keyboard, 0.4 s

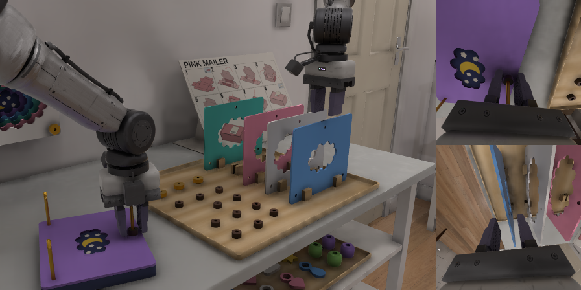R 237 198 922, 0 100 0, -67 0 74, 34. L -152 359 689, 0 100 0, 92 0 38, 25. Base. Camera 400, 0 29 96, 100 0 0

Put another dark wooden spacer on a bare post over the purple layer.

L> r8
